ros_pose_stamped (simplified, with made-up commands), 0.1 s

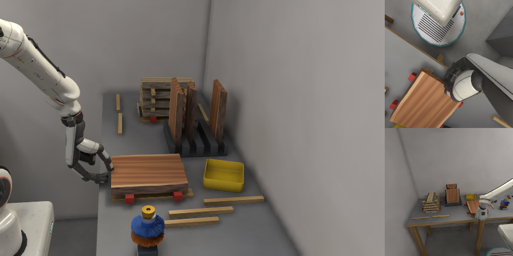R 341 311 60, 81 -1 -59, -59 1 -81, 19, tips 22 59 171, 34 99 178, 9 100 179, -14 61 80, -32 60 72. Base. Camera 355 -755 741, 21 87 -44, 98 -20 8
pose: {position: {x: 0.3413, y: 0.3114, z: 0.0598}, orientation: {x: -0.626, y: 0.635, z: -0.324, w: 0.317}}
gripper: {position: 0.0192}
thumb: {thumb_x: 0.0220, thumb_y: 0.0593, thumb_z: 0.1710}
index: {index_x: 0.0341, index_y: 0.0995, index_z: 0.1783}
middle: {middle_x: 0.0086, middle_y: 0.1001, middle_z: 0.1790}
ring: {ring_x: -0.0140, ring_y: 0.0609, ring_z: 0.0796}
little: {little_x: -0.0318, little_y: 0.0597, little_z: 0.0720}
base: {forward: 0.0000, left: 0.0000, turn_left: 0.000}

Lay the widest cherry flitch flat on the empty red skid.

pose: {position: {x: 0.3409, y: 0.3104, z: 0.0612}, orientation: {x: -0.626, y: 0.635, z: -0.324, w: 0.315}}
gripper: {position: 0.0173}
thumb: {thumb_x: 0.0221, thumb_y: 0.0558, thumb_z: 0.1713}
index: {index_x: 0.0340, index_y: 0.1010, index_z: 0.1783}
middle: {middle_x: 0.0086, middle_y: 0.1013, middle_z: 0.1785}
ring: {ring_x: -0.0141, ring_y: 0.0605, ring_z: 0.0806}
little: {little_x: -0.0316, little_y: 0.0592, little_z: 0.0730}
base: {forward: 0.0000, left: 0.0002, turn_left: 0.000}
